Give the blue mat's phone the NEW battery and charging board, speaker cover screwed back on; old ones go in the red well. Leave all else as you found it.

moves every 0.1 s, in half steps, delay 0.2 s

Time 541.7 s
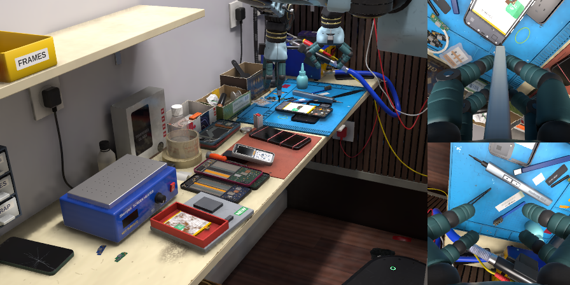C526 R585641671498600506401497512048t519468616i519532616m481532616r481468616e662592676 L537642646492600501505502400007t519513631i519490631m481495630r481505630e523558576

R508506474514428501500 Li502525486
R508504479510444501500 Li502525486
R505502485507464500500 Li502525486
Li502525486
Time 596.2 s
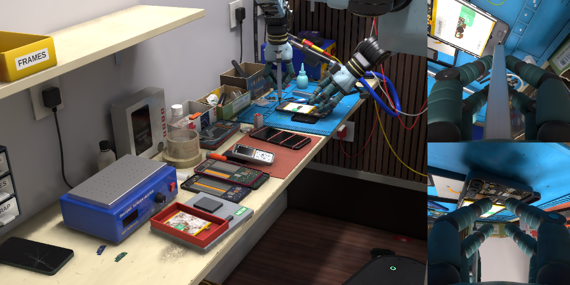C526 R570656634429570505493500400013t519485631i519515631m481515631r481485631e674600668 L545646656502600508400502500007t518512631i519489631m481495630r481505630e531555585

Ri500505502 L492508495499442498500
L496514498
Rt501496501 L499518498
L499514498
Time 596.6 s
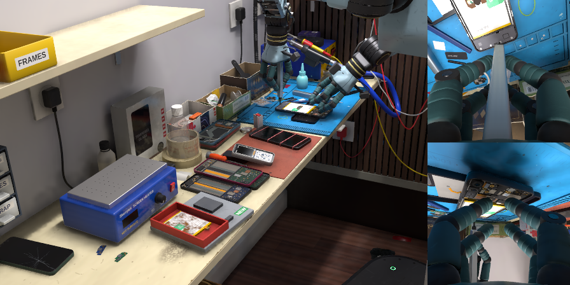C526 R570656634429570505493500400013t519486631i519515631m481515631r481485631e674601668 L541646655497600508421502438007t518512631i519489631m481495630r481505630e532553585

hold
Rt501496501
hold
Rt501496501
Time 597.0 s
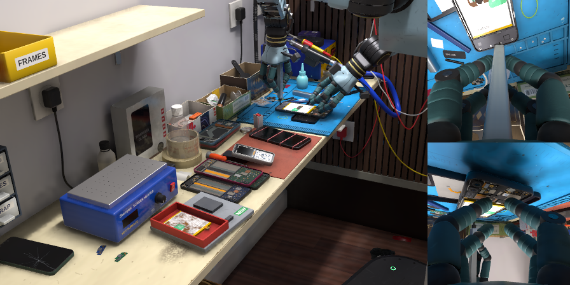C526 R570656634429570506493500400013t519485631i519514631m481515631r481485631e674601668 L541647655497600507423503436007t518512630i519489631m481495630r481505630e532554585

hold
L499508498
L500498500
Ri500506502 L499494498
L501494497499502503500
L501498497
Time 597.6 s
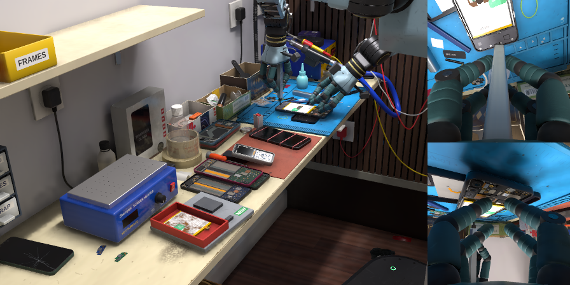C526 R570656634429570505493500400013t519485631i519514631m481515631r481485631e674601668 L541647655498600507423503436007t518512631i519489631m481495630r481505630e532555585

L501500497
L501506497
L499512498
Ri500506502 L499514498500498500500
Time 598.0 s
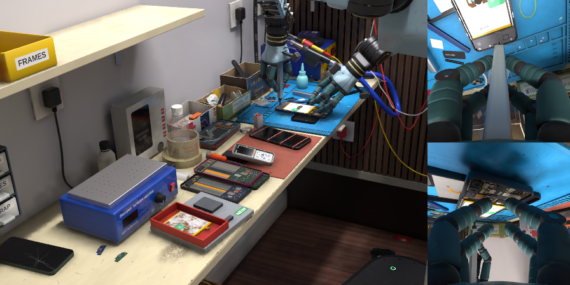C526 R570656634429570505493500400013t519485631i519515631m481515631r481485631e674601668 L541647655497600507422502437007t518512631i519489631m481495630r481505630e532554585

hold
hold
hold
Ri500507502 L504512502500524500500
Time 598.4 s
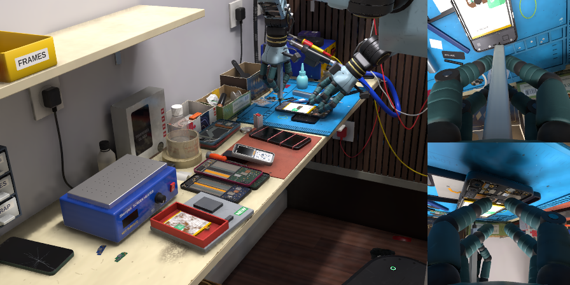C526 R570656634429570505493500400013t519485631i519515631m481515631r481485631e674601668 L541647655497600507423502436007t518512630i519489631m481495630r481505630e532554585

L508512505501552502500
L513512506501590502500
L518512506502618499500
L520510502502638499500
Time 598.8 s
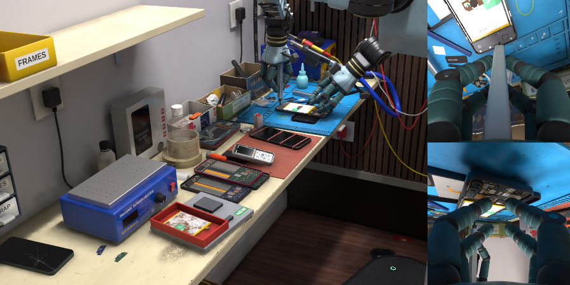C526 R570656634429570505493500400014t519485631i519515631m481515631r481485631e674601668 L542647655498600507414501450007t518512630i519489631m481495630r481505630e532555585

L521510499502646499500
Rt501496502 L522510494503648501500
L522510489501648502500
L518510484501648502500
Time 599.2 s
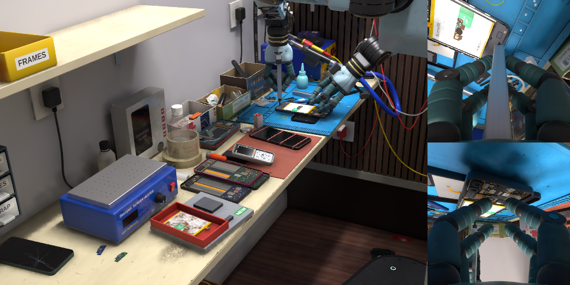C526 R570656634429570505493500400014t519485631i519515631m481515631r481485631e674601668 L546647656504600506403502523007t518512630i519489631m481495630r481505630e531558585

Ri500507502 L515510482500650500500
L510510478502650499500
Rt501495501 L504510476501650497500
L501510474501648497500
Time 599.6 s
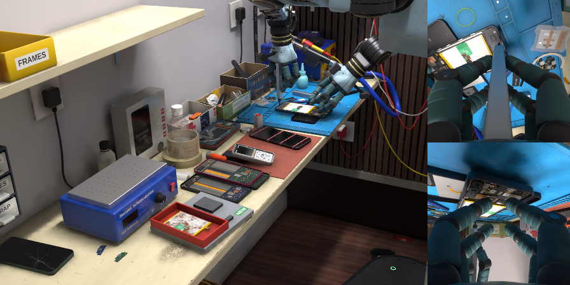C526 R570656634429570506492500400014t519485631i519515631m481515631r481485631e674601668 L549647653507600501453502588007t518512630i519489631m481495630r481505630e531561584

L497510476500648500500
L491512477500650500500
L488512479500650500500e498500497
L482510483499650498500
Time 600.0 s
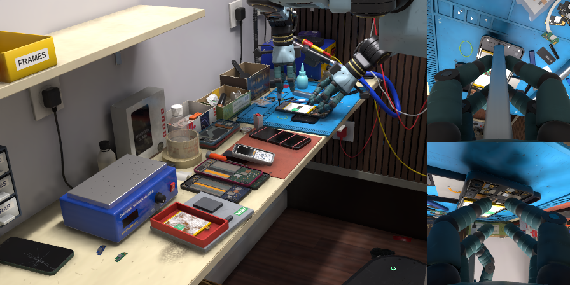C526 R570656634429570506493500400014t519485631i519515631m481515631r481485631e674601668 L549647648506600496534502594007t518512630i519489631m481495630r481505630e530563583

L480510486499648498500
L476510491499648498500
L474512495499650498500
L476512498498650501500
